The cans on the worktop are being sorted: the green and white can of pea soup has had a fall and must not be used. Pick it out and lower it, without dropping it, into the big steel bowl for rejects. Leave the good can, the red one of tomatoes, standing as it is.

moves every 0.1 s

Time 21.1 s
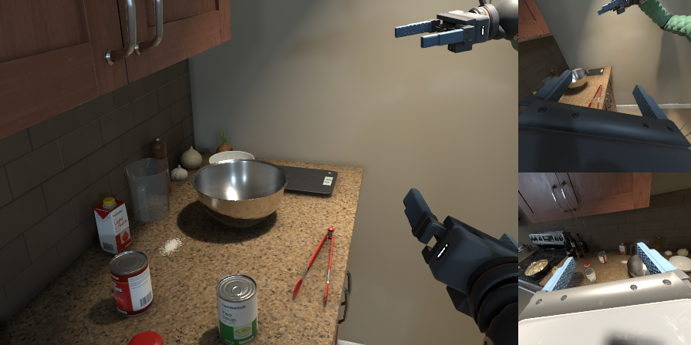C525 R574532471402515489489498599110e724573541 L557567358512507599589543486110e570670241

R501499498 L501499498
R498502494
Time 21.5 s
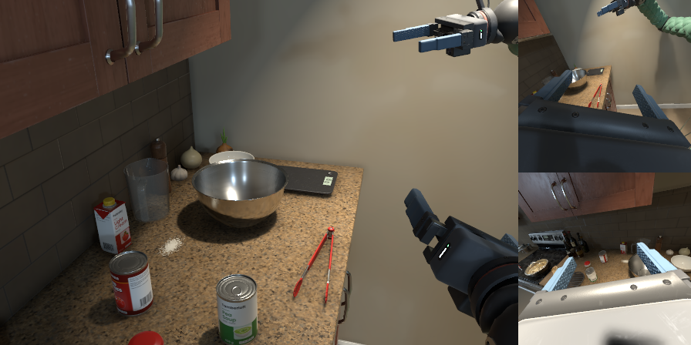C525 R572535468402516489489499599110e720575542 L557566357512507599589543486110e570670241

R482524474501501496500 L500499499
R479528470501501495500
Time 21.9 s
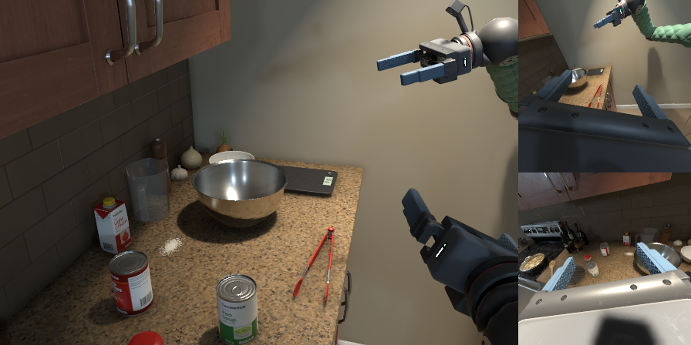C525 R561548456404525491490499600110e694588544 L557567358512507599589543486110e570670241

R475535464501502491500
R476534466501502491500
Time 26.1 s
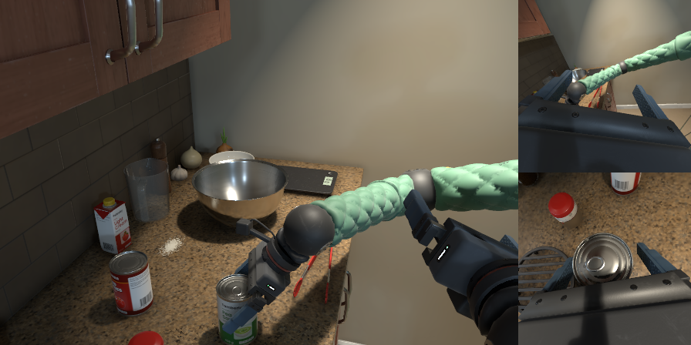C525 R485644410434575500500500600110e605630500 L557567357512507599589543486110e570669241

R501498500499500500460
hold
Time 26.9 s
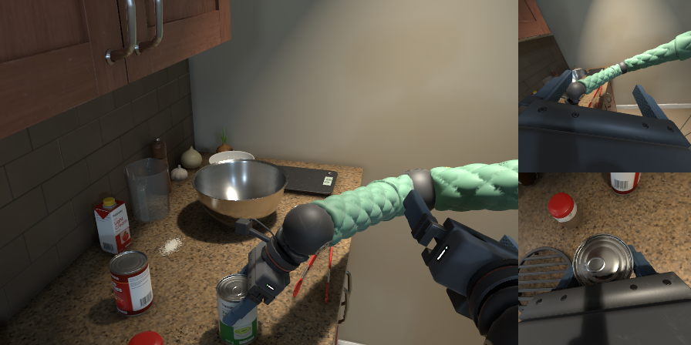C525 R485644410435576500500500600075e605630500 L557567357512507599589543486110e570669241

hold
hold
hold
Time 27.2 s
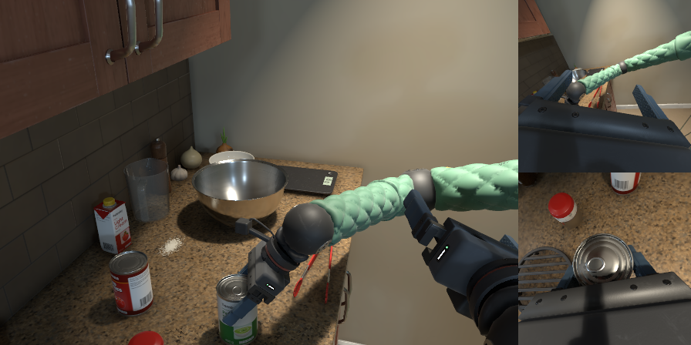C525 R485644410435576500500500600075e605630500 L557567357512507599589543486110e570669241

R501488501
R501477502
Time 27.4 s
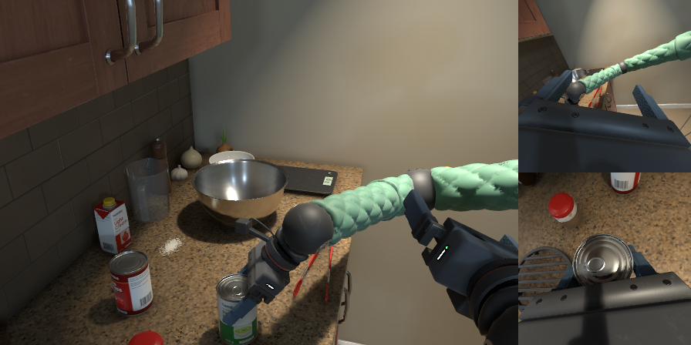C525 R485644410435576500500500600075e605630500 L557567357512507599589543486110e570669241

R501464504e493488500
R502457508e493486501
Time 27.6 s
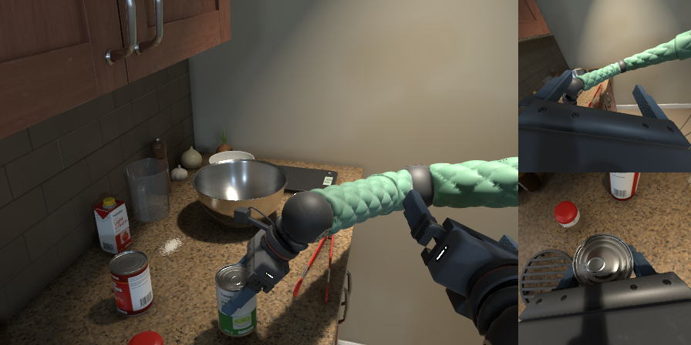C525 R485637411435576500500500600075e603627501 L556567357512507599589543486110e570669241

R502451517500502501500
R502451526500504501500
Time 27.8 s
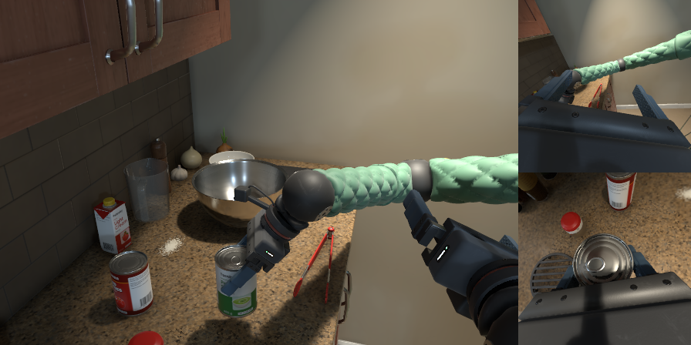C525 R485627414434576501501500600075e603623502 L557567357512507599589543486110e570669241

R501457535500506500500
R501462542500506500500
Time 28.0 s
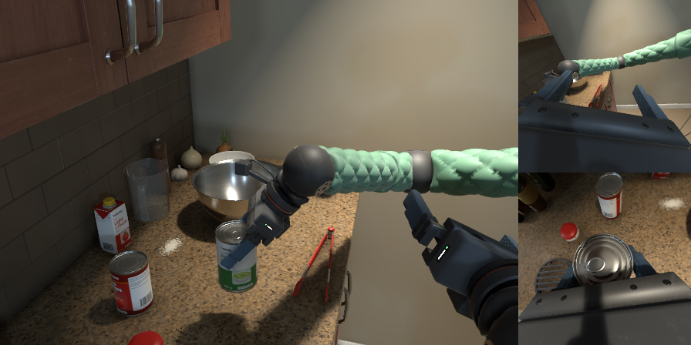C525 R485617421435576503505500600075e604618505 L557567357512507599589543486110e570669241

R501471547500507500500
R501475552500508500500
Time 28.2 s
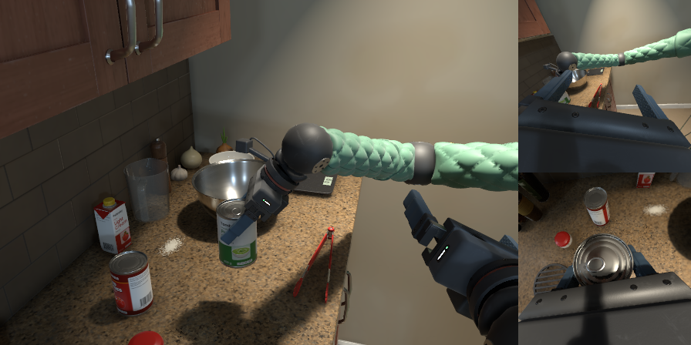C525 R485611431435576507510500599075e607614509 L557567357512507599589543486110e570669241

R501482553500508500500
R500485553500508501500
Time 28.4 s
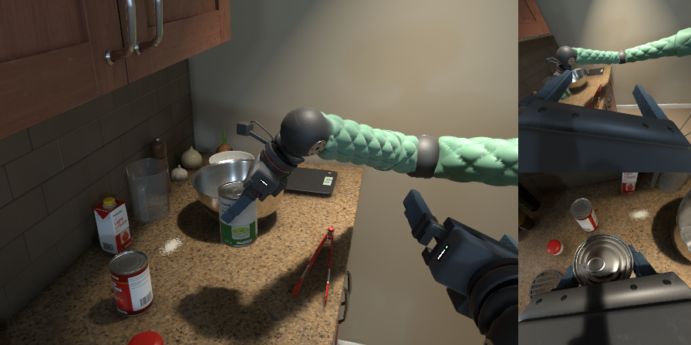C525 R486608439435576509514500599075e610611513 L557567357512507599589543486110e570669241

R500487555500508501500
R501489555500508500500
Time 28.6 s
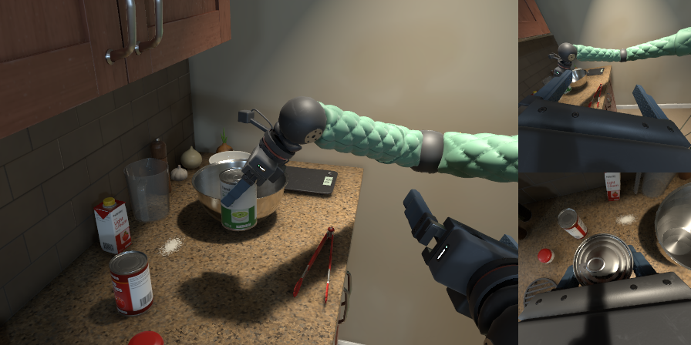C525 R486606454436575514522500598075e615610517 L557567357512507599589543486110e570669241

R501491555500509500500
R501492554501509500500
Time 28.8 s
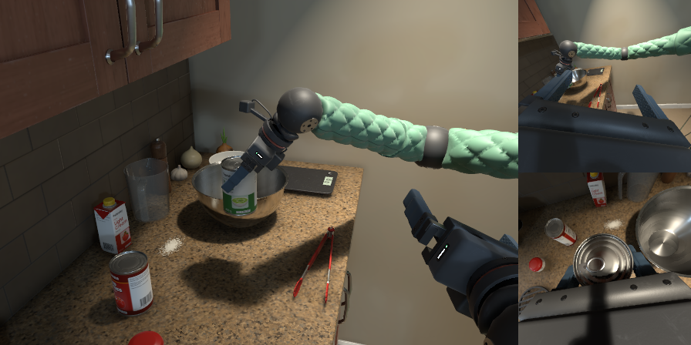C525 R486604466437576518528501596075e619608520 L557567357512507599589543486110e570669241

R501494555501508500500
R501496555500508500500
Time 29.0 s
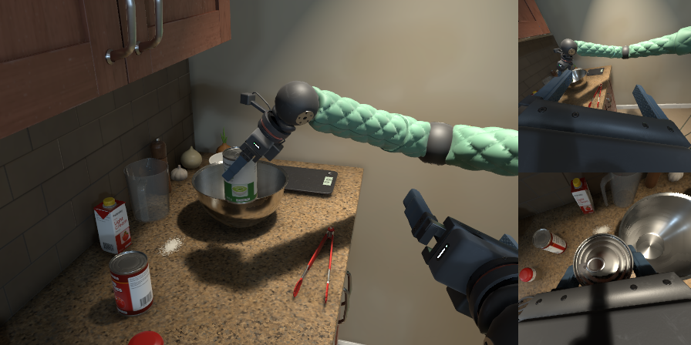C525 R486603478438576522534500594075e623607523 L557567357512507599589543486110e570669241

R502498554500508500500
R502500553500507500500
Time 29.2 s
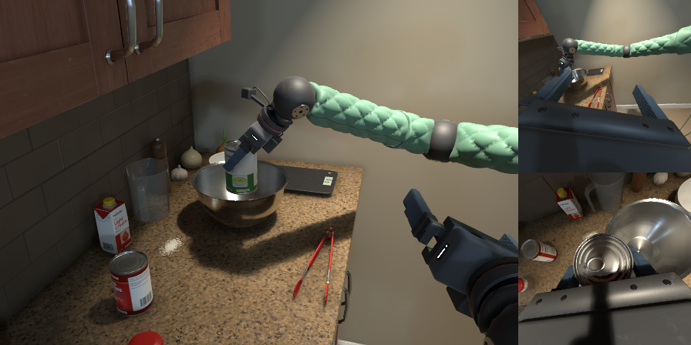C525 R486604487440576525538500593075e627606526 L557567357512507599589543486110e570669241

R501502554500507501500
R501504552500506501500
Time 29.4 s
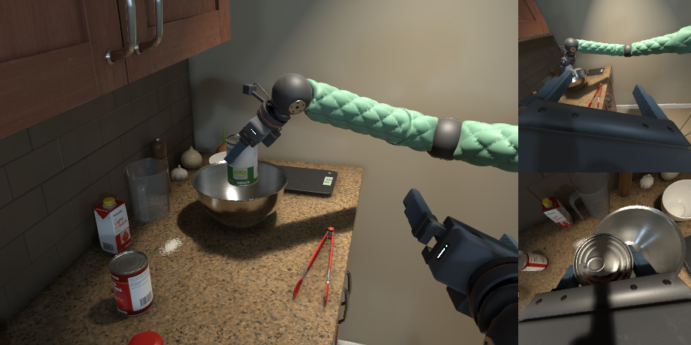C525 R487604499441576528543500590075e631605528 L557567357512507599589543486110e570669241

R501506544501504500500
R501507538501503500500
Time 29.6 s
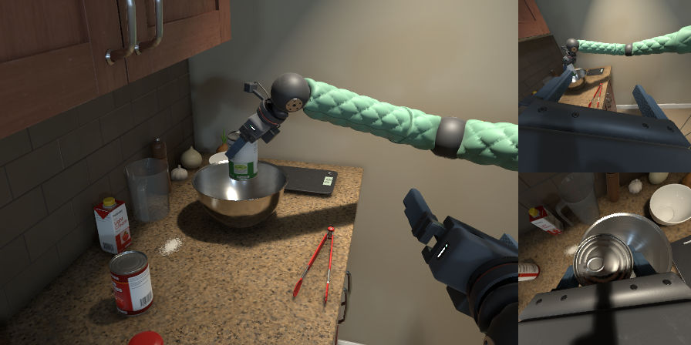C525 R487606512442575530547500588075e634605529 L557566358512507599589543486110e570669241

R501505527
R501503517
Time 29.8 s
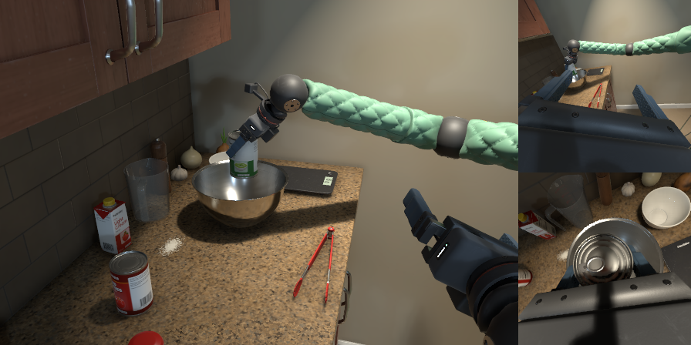C525 R487609519442575531548500588075e636606530 L557567358512507599589543486110e570669241

R502500508
hold
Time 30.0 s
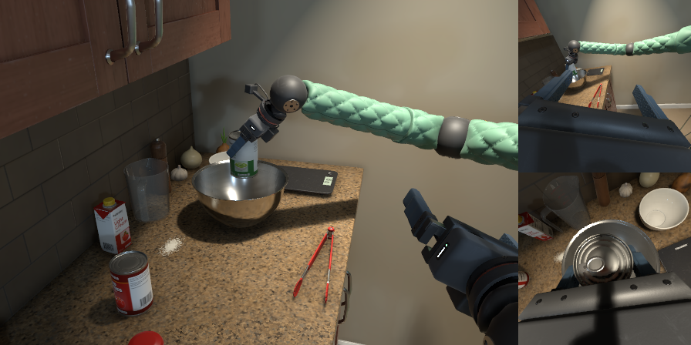C525 R487609522442575532548500588075e637606531 L557567358512507599589543486110e570670241

hold
R501496498
hold
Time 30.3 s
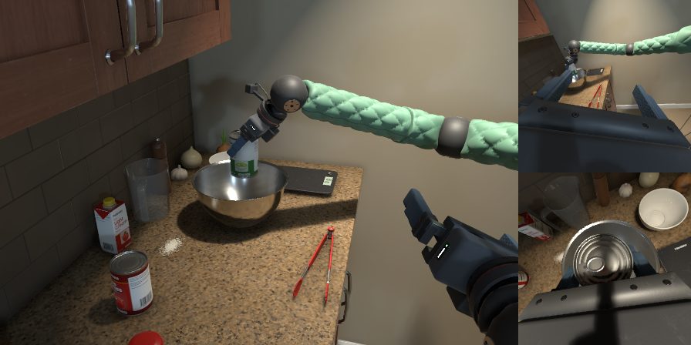C525 R487609522442575532548500588075e637606531 L557567358512507599589543486110e570670241

hold
R501496497
hold
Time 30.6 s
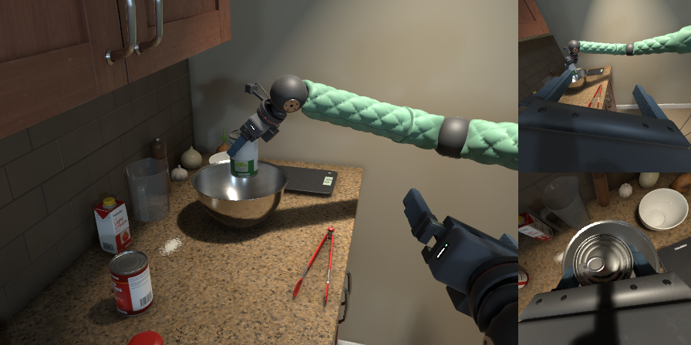C525 R487609522442575532548500588075e637606531 L557567358512507599589543486110e570670241

hold
hold
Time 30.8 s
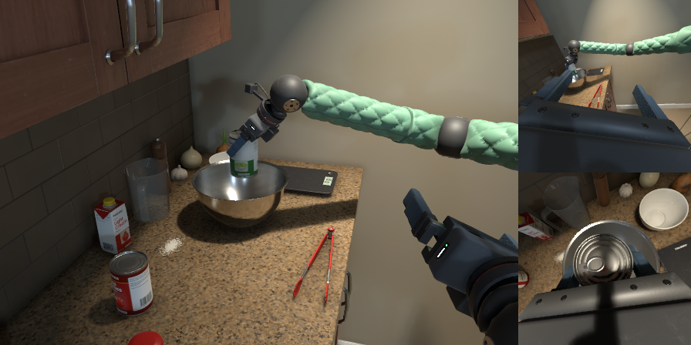C525 R487609521442575532548500588075e637606531 L557567358512507599589543486110e570670241

R498507498
R495520497
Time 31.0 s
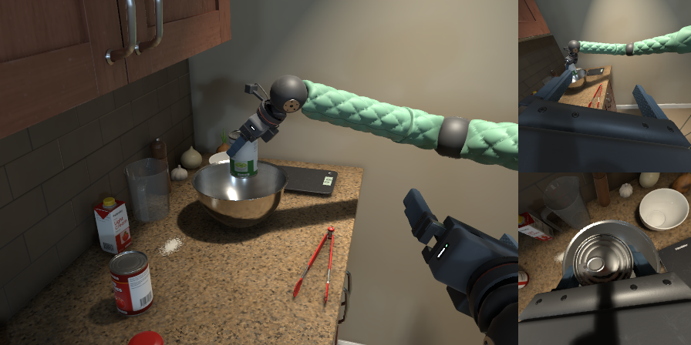C525 R487610521442575532548500588075e637606530 L557566358512507599589543486110e570669241

R495533497
R497540498
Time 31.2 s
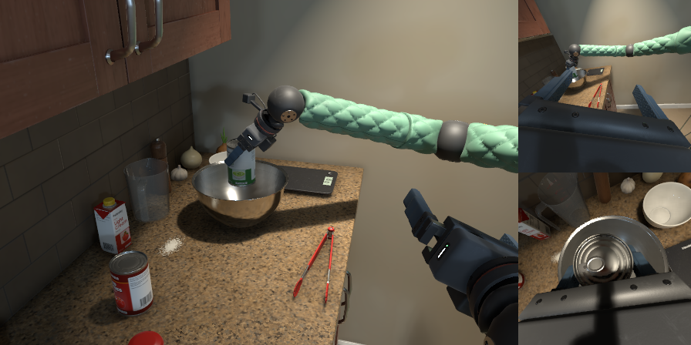C525 R485618521442575532548500588075e636609530 L557567358512507599589543486110e570669241

R499542499
R500540498
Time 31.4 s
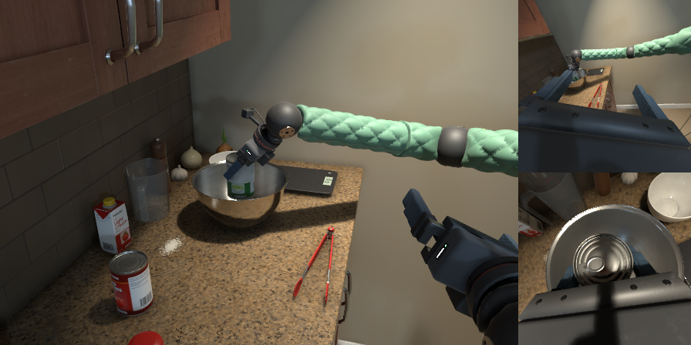C525 R484627521442575532548500588075e638613529 L557567358512507599589543486110e570669241

R501535498
R501525498
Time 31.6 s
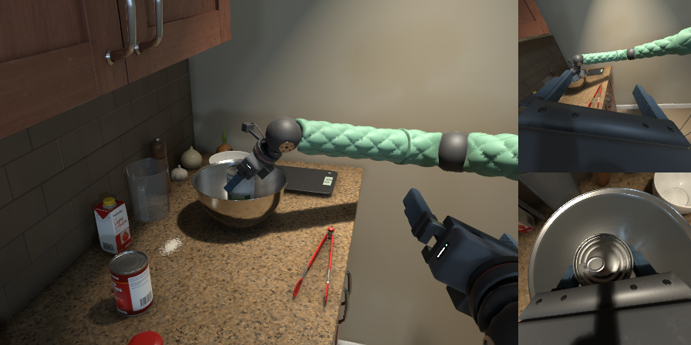C525 R484636521442575532548500588075e639616529 L557567358512507599589543486110e570669241

R502518498
R502510498
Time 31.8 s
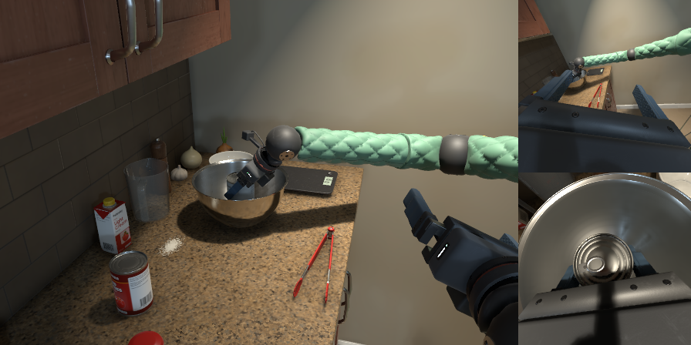C525 R484641521442575532548500588075e639618528 L557567358512507599589543486110e570670241

R501504499
R501502499
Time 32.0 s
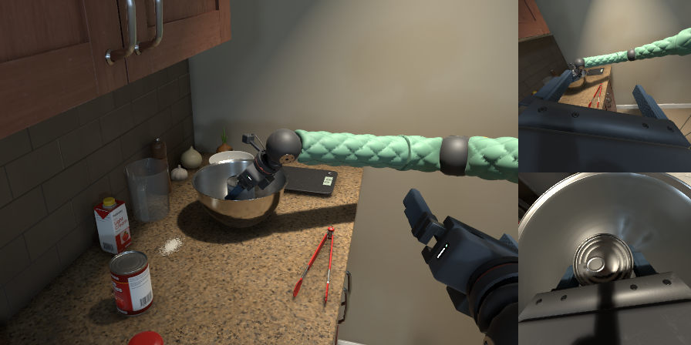C525 R484642521442575532548500588075e639618528 L557567358512507599589543486110e570669241

R501500498
hold
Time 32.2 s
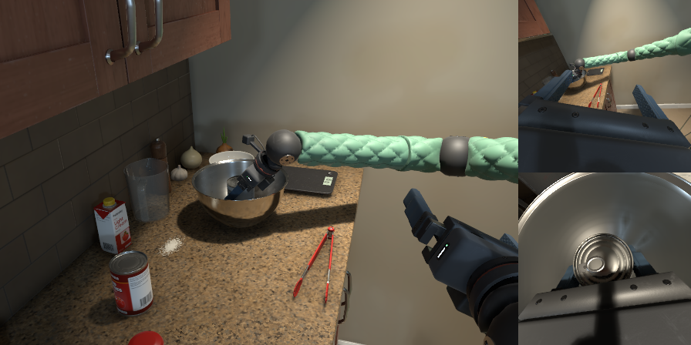C525 R484643521442575531548500588075e640619528 L557566358512507599589543486110e570669241

hold
R501500499500500500526
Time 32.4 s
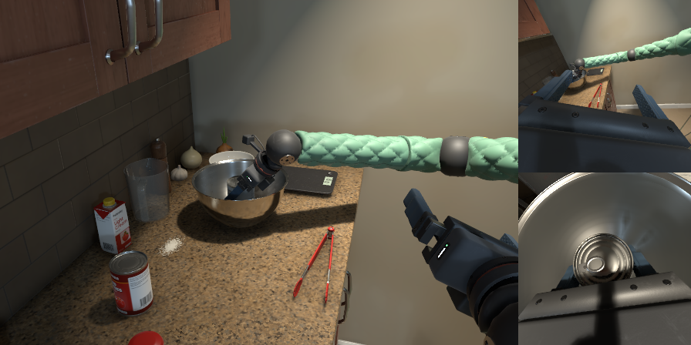C525 R484643521442575531548500588075e639619528 L557566358512507599589543486110e570670241

hold
hold
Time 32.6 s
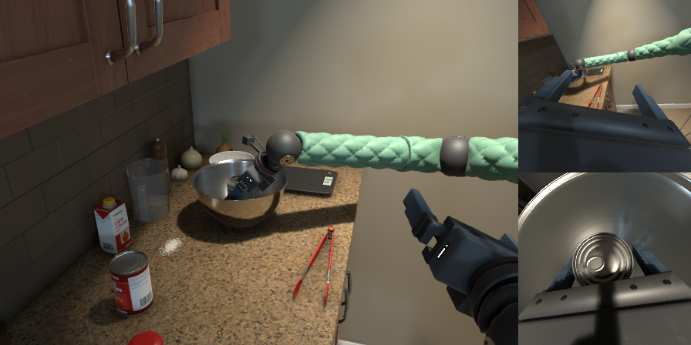C525 R484643521442575531548500588101e640619528 L557567358512507599589543486110e570670241

hold
R503492497500500500510
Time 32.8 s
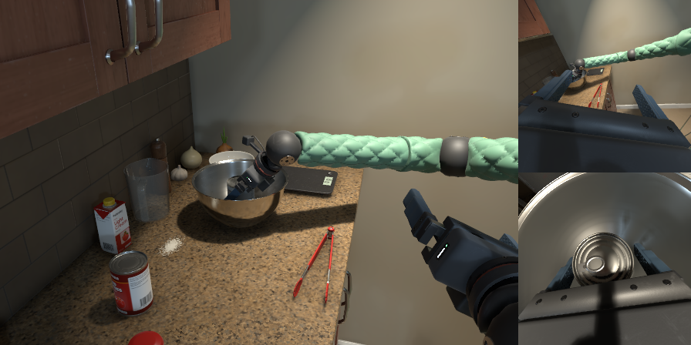C525 R484643521442575531548500588109e640619528 L557567358512507599589543486110e570670241

R508482495
R515470492
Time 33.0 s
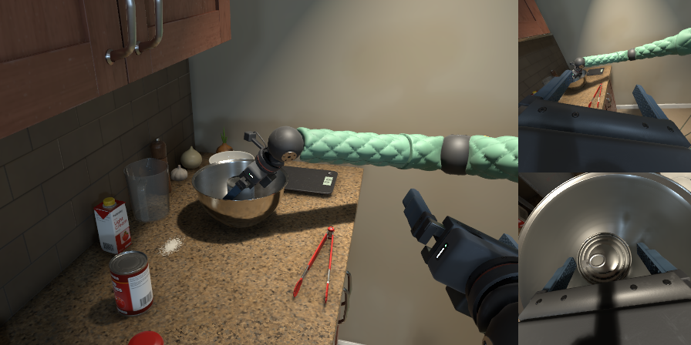C525 R486639520442575531548500588110e640618529 L557567358512507599589543486110e570670241

R521461489
R525456486
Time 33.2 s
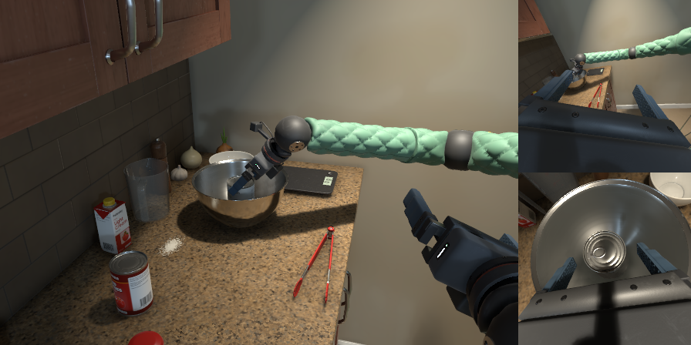C525 R491631517442575531548500588110e643615531 L557566358512507599589543486110e570670241

R528455485
R529457485
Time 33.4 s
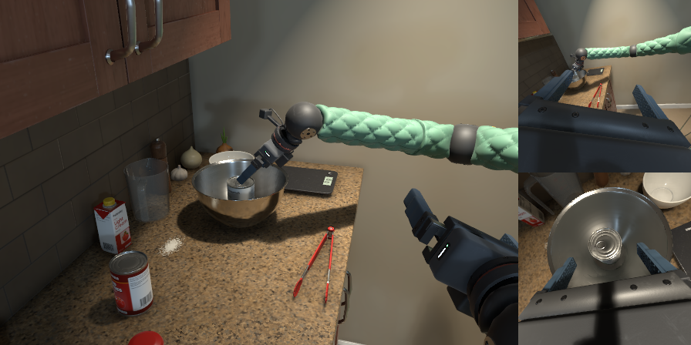C525 R496624515442575531548500588110e646612533 L557566358512507599589543486110e570670241

R529460484
R528463485
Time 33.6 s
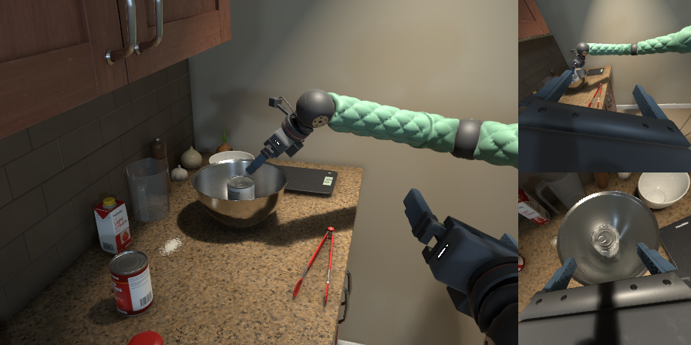C525 R502615512442575531548500588110e648609534 L557566358512507599589543486110e570670241

R524470487
R516480491
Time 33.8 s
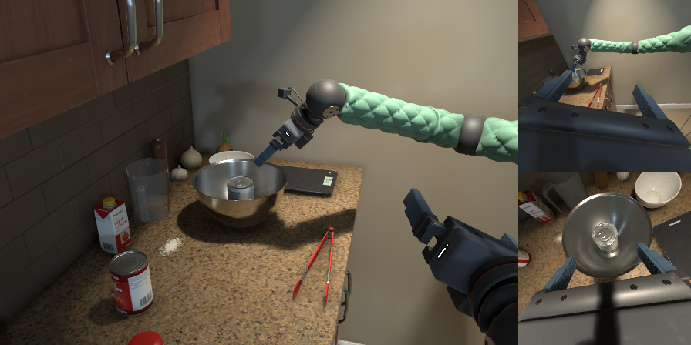C525 R508608508442575531548500588110e650606536 L557566358512507599589543486110e570670241

R507490495
hold
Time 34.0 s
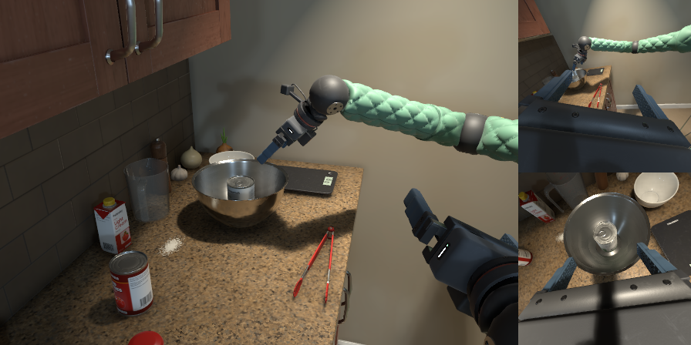C525 R509607508442575531548500588110e651605536 L557566358512507599589543486110e570670241

hold
hold
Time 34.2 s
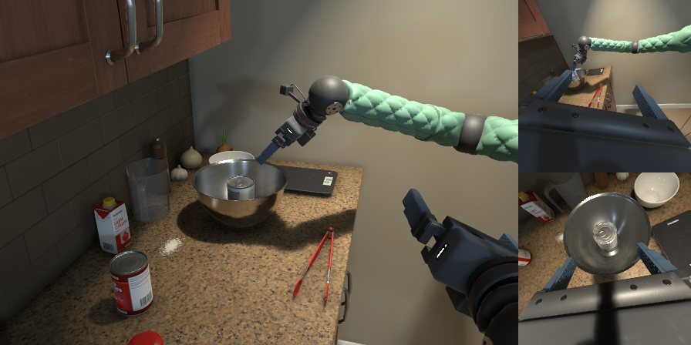C525 R508607508442575531548500588110e651606536 L557567358512507599589543486110e570670241

hold
R502498498
hold
